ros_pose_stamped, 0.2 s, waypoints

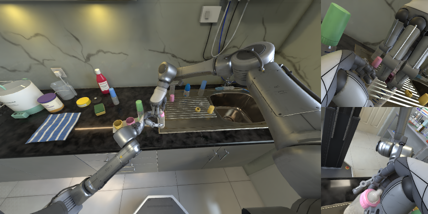R 552 -11 1009, -4 -7 -100, -80 59 -1, 28, tips 15 28 134, 27 74 135, 6 70 135, -11 46 60. L 547 -9 958, 19 -92 -35, -98 -20 0, 60, tips 13 -14 134, 24 -89 135, 6 -90 135, -11 -90 131. Camera 137 -2 1467, 71 -2 -70, -3 -100 0
right_pose: {position: {x: 0.5523, y: -0.0115, z: 1.0087}, orientation: {x: 0.450, y: -0.892, z: 0.021, w: 0.036}}
right_gripper: {position: 0.0278}
right_thumb: {thumb_x: 0.0149, thumb_y: 0.0279, thumb_z: 0.1336}
right_index: {index_x: 0.0266, index_y: 0.0737, index_z: 0.1354}
right_middle: {middle_x: 0.0059, middle_y: 0.0700, middle_z: 0.1347}
right_ring: {ring_x: -0.0107, ring_y: 0.0464, ring_z: 0.0600}
left_pose: {position: {x: 0.5469, y: -0.0089, z: 0.9578}, orientation: {x: 0.638, y: -0.520, z: 0.439, w: 0.360}}
left_gripper: {position: 0.0598}
left_thumb: {thumb_x: 0.0125, thumb_y: -0.0136, thumb_z: 0.1338}
left_index: {index_x: 0.0244, index_y: -0.0892, index_z: 0.1345}
left_middle: {middle_x: 0.0060, middle_y: -0.0902, middle_z: 0.1348}
left_ring: {ring_x: -0.0115, ring_y: -0.0897, ring_z: 0.1311}

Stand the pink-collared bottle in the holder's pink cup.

right_pose: {position: {x: 0.5524, y: -0.0115, z: 1.0087}, orientation: {x: 0.451, y: -0.892, z: 0.023, w: 0.034}}
right_gripper: {position: 0.0132}
right_thumb: {thumb_x: 0.0149, thumb_y: 0.0560, thumb_z: 0.1236}
right_index: {index_x: 0.0225, index_y: 0.0537, index_z: 0.1285}
right_middle: {middle_x: 0.0066, middle_y: 0.0599, middle_z: 0.1307}
right_ring: {ring_x: -0.0107, ring_y: 0.0472, ring_z: 0.0600}
left_pose: {position: {x: 0.5469, y: -0.0092, z: 0.9578}, orientation: {x: 0.638, y: -0.520, z: 0.439, w: 0.360}}
left_gripper: {position: 0.0554}
left_thumb: {thumb_x: 0.0125, thumb_y: -0.0166, thumb_z: 0.1338}
left_index: {index_x: 0.0244, index_y: -0.0882, index_z: 0.1355}
left_middle: {middle_x: 0.0070, middle_y: -0.0902, middle_z: 0.1348}
left_ring: {ring_x: -0.0115, ring_y: -0.0887, ring_z: 0.1311}
